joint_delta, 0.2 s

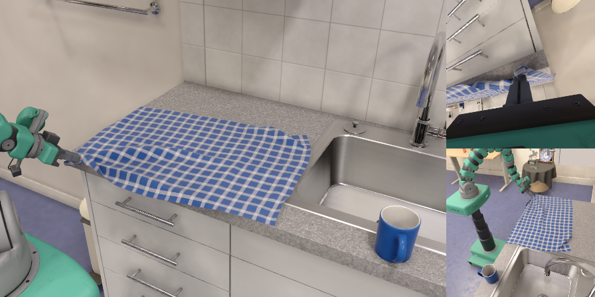R joints -57 17 8 30 -114 19 171, 509 293 17, 76 -20 -62, 28 96 3, 2. Torso joints 437. Camera -257 -625 713, 74 43 -51, 49 -87 -1

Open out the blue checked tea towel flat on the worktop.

R500500500500500500500498
